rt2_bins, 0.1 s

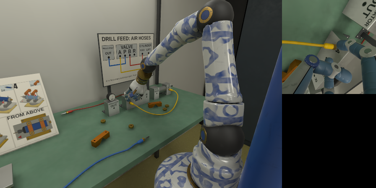R 566 -58 932, 50 1 -86, 86 -2 50, 37, tips 0 29 102, 22 12 147, -22 13 147. Base. Camera -73 411 1277, 72 -59 -36, -64 -77 -1

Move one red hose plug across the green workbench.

0 125 147 135 132 126 125 190 128 128 128 128 128 128 128 128 128 128 128 128
